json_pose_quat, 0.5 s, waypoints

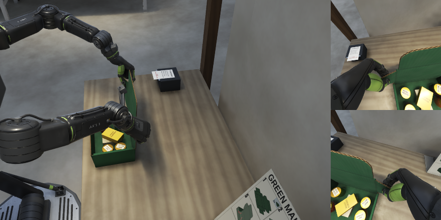R 579 -138 189, -21 44 -87, 96 -9 -28, 0, tips 15 45 123, 23 58 124, 5 58 125, -10 40 58, -21 41 53. L 574 166 191, -15 -46 -88, -94 -21 27, 0, tips 15 -45 123, 23 -57 125, 6 -58 124, -10 -42 57, -22 -42 52. Base. Camera 529 -906 989, 16 73 -67, 98 -20 1
{"right": {"position": [0.579, -0.138, 0.189], "rotation": [0.244, -0.735, -0.630, -0.063], "gripper": 0.000, "thumb": [0.015, 0.045, 0.123], "index": [0.023, 0.058, 0.124], "middle": [0.005, 0.058, 0.125], "ring": [-0.010, 0.040, 0.058], "little": [-0.021, 0.041, 0.053]}, "left": {"position": [0.574, 0.166, 0.191], "rotation": [0.236, 0.775, -0.581, 0.078], "gripper": 0.000, "thumb": [0.015, -0.045, 0.123], "index": [0.023, -0.057, 0.125], "middle": [0.006, -0.058, 0.124], "ring": [-0.010, -0.042, 0.057], "little": [-0.022, -0.042, 0.052]}, "base": [0.000, 0.000, 0.000]}

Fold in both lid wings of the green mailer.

{"right": {"position": [0.572, -0.138, 0.191], "rotation": [0.231, -0.798, -0.551, -0.080], "thumb": [0.018, 0.070, 0.110], "index": [0.022, 0.050, 0.121], "middle": [0.005, 0.043, 0.117], "ring": [-0.010, 0.042, 0.056], "little": [-0.022, 0.042, 0.051]}, "left": {"position": [0.568, 0.164, 0.192], "rotation": [0.221, 0.827, -0.509, 0.092], "thumb": [0.019, -0.069, 0.111], "index": [0.021, -0.044, 0.119], "middle": [0.005, -0.047, 0.118], "little": [-0.021, -0.041, 0.052]}}
